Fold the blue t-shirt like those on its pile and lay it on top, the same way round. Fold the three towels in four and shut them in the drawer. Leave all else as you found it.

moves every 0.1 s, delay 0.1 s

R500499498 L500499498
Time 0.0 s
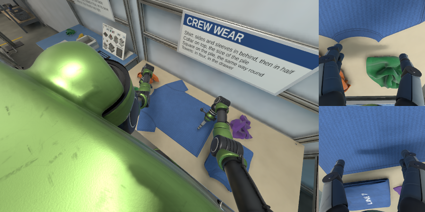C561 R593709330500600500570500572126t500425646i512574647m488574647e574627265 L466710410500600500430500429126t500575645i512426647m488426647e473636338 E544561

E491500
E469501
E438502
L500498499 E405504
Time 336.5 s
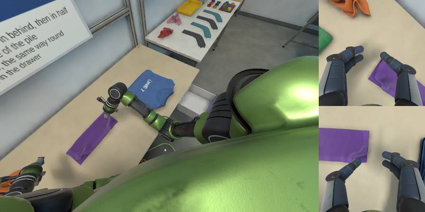C563 R419662322464591520542497591048t500467646i512532647m488532647e516648288 L349657239444582510500488599038t500528645i512473646m488473646e456654222 E474563

R449516457491504486500
R451518456492505486500
R452520456492505487500
R455520456492504488500
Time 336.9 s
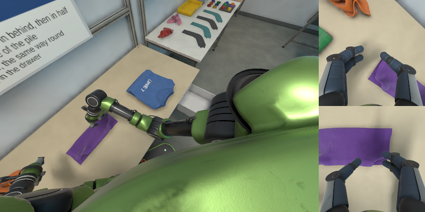C563 R402668308481597512547499588048t500467646i512532647m488532647e500641288 L349657239444582510500488599038t500528645i512473646m488473646e456654222 E474563

R458521458492504488500
R464519463493504490500
R470516469495503491500
R478512476496502494500
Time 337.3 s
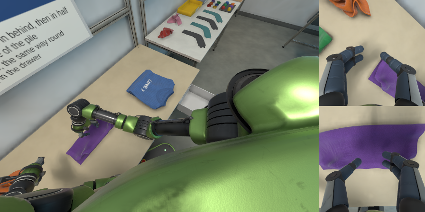C563 R388675294495600504551499586048t500467646i512532647m488532647e485631286 L349657239444582510500488599038t500528645i512473646m488473646e456654223 E474563

R485509483497502496500
R493505490498501498500
hold
hold
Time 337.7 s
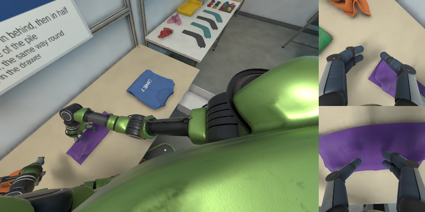C563 R383678289501600501552499585048t500467646i512532647m488532647e477623285 L349657239444582510500487599038t500528645i512473646m488473646e456654223 E474563

hold
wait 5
R502505500
R502511500
R502517500
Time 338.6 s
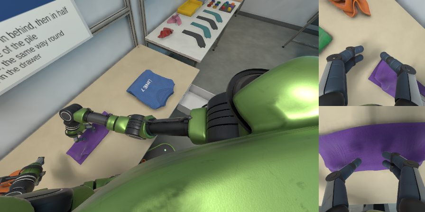C563 R383679289500600500552500585048t500467646i512532647m488532647e477623285 L349657239444582510500487599038t500528645i512473646m488473646e456654222 E474563

R502519500
R502519500
R502518500
R502512500
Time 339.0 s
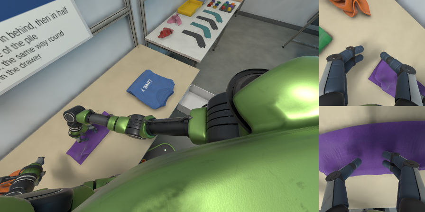C563 R383685289500600500552500585048t500467646i512532647m488532647e477623285 L349657239444582510500487599038t500528645i512473646m488473646e456654222 E474563

hold
hold
hold
hold
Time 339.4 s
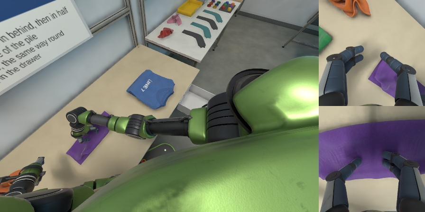C563 R384688289500600500552500585048t500467646i512532647m488532647e477623285 L349657239444582510500487599038t500528645i512473646m488473646e456654222 E474563

hold
R501501499
R501502499
R501503499
R501503500
R501503500
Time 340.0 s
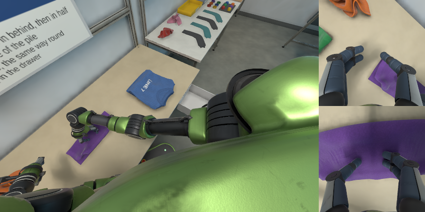C563 R384689289500600500552500585048t500467646i512532647m488532647e477623285 L349657239444582510500487599038t500528645i512473646m488473646e456654222 E474563

hold
R502502500
hold
Ri500500499
hold
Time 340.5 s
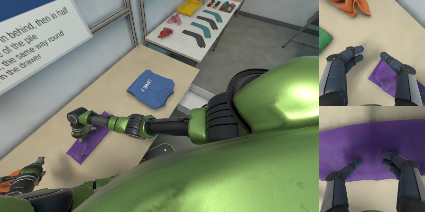C563 R383689289500600500552500585048t500467646i512532646m488532647e476622285 L349657239444582510500487599038t500528645i512473646m488473646e456654223 E474563

R502502499
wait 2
Rt500505500i500496501m500495500
hold
R502502500t500505500m500495500
R502503500t500505500i500495500m500495500
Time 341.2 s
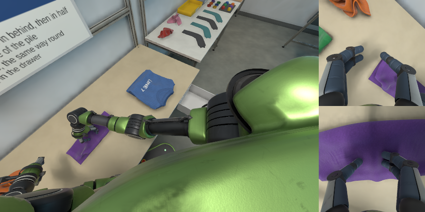C563 R383689289500600500552500585042t500470646i512530647m488529647e476622285 L349657239444582510500487599038t500528645i512473646m488473646e456654223 E474563

Rt500505500i500495500m500495500
Rt500505500i500495500m500495500
R502502499t500505500i500495500m500495500
Rt500505500i500495500m500495500
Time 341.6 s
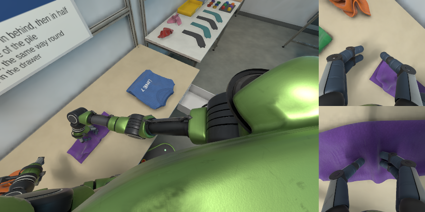C563 R383690289500600500552500585034t500474646i512526647m488525647e476622285 L349657239444582510500487599038t500528645i512473646m488473646e456654223 E474563

Rt500505500i500495500m500495500
Rt500505500i500495500m500495500
Rt500505500i500495500m500495500
Rt500505500i500495500m500495500
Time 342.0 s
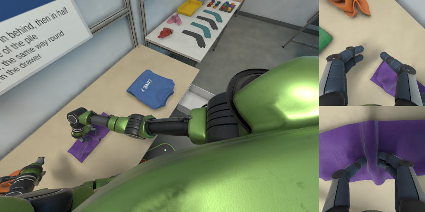C563 R383689289500600500552500585023t500480646i512520647m488520647e476622285 L349657239444582510500487599038t500528645i512473646m488473646e456654223 E474563

R502503500t500505500i500495500m500495500
Rt500505500i500495500m500495500
Rt500506500i500495500m500495500
Rt500501500i500494500m500495500
R503502499i500494500m500494500
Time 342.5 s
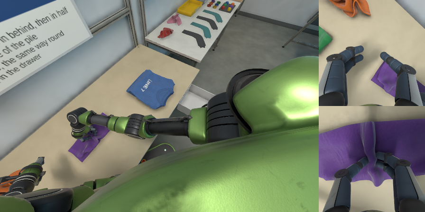C563 R383689289500600500552500585014t500485646i512517647m488515647e476622285 L349657239444582510500487599038t500528645i512473646m488473646e456654223 E474563

Ri500498499m500494499
Rt500501499m500493499
R502503499m500493499
Rt500503499i500498499m500497499
R502502499t500515494i500488496m500488495
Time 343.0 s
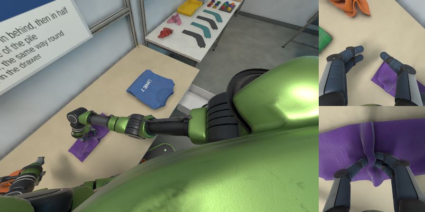C563 R383689289500600500552500585013t500483646i512515647m488512648e476622285 L349657239444582510500487599038t500528645i512473646m488473646e456654222 E474563

Rt500527486i500479491m500479489
Rt500534479i500473486m500472484
R502502499t500529482i500476488m500474486
Rt500527483
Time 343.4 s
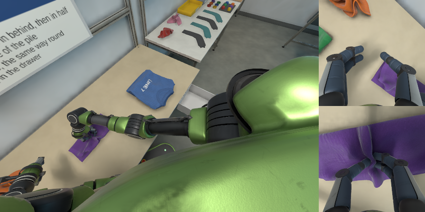C563 R383690289500600500552500585002t500491642i512510645m488510646e476622285 L349657239444582510500487599038t500528645i512473646m488473646e456654223 E474563

hold
R502502499
hold
hold
R502502499
R502503499
hold
R502502499
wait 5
R502503499
hold
R502502499
hold
hold
hold
hold
R502501499 L501498500
R502498499e500495500 L501495500e500496500
R502493499e500490500 L501489500e500490500
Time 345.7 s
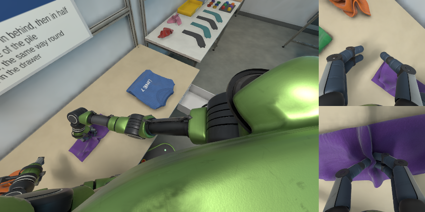C563 R383690289500600501552499585002t500491642i512510645m488510646e476622285 L349657239444582510500487599038t500528645i512473646m488473646e456654223 E474563

R502486499e499483500 L501483499e500483500
R502478499e499477500 L502477499e500478500
R501471499e500474500 L502472499e499475500
R501466499e500473500 L502467499e496474500
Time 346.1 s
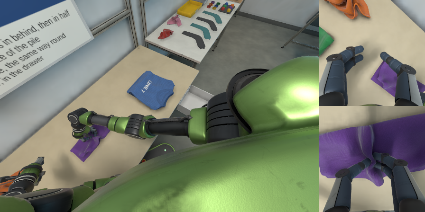C563 R384691289500600500552499585002t500491642i512509645m488510646e477622285 L349657239444582510500487599038t500528645i512473646m488473646e456654222 E474563

R501468500e500473500 L501468500e496474500
R502471500e499473500 L501470500e497474500
R502473500e499473500 L501472500e499473500
R502472500e499472500 L501472499e500473500
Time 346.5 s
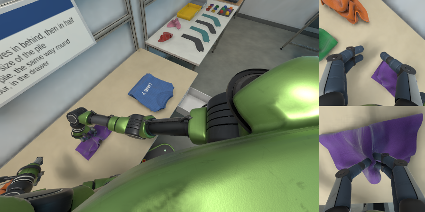C563 R384689289500600500552500585001t500491642i512509645m488510646e477623285 L349655239444582510500487599038t500528645i512473646m488473646e455655222 E474563

R501471499e499471500 L501472499e499472500
R501470499e499471500 L502471499e499472500
R501472499e499471500 L502472500e500473500
R501473500e499472500 L502473500e500473500
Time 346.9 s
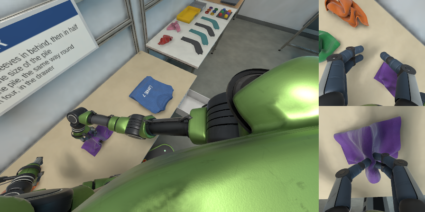C563 R384689289500600500552500585001t500491642i512509645m488510646e477623285 L349655239444582510500488599038t500528645i512473646m488473646e455655222 E474563

R501473500e499472500 L501473500e499474500
R502473500e499472500 L501473499e499474500
R502472500e499472500 L501472499e499473500
R502471499e499472500 L502472499e499473500
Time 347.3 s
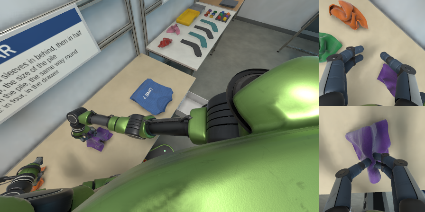C563 R384689289500600500552500585001t500491642i512509645m488510646e477622285 L349655239444582510500487599038t500528645i512473646m488473646e455653222 E474563

R501472499e499472500 L502473500e500473500
R501473499e499472500 L502473500e500473500
R501473499e499472500 L501473500e500473500
R502472500e499472500 L501472499e499473500
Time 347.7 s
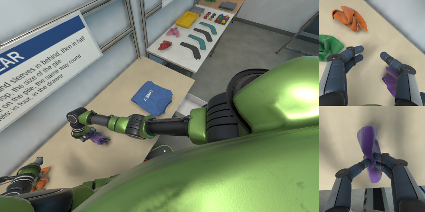C563 R384689289500600500552500585001t500491642i512509645m488510646e477623285 L349655239444582510500487599038t500528645i512473646m488473646e455655222 E474563

R502472500e499472500 L501472499e499473500
R502472500e499472500 L502472499e499473500
R502472499e499472500 L502472499e499473500
R502473499e499471500 L502473500e500473500
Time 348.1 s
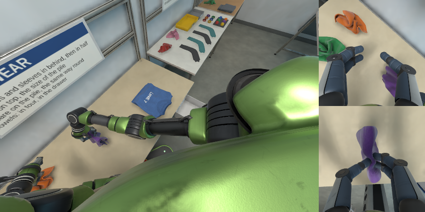C563 R384689289500600500552500585001t500491642i512509645m488510646e477623285 L349655239444582510500487599038t500528645i512473646m488473646e455655222 E474563

R501476499e498470500 L502476500e502472500
R501480500e498472501 L501481500e503474500
R501486500e498480501 L501487499e502482500
hold
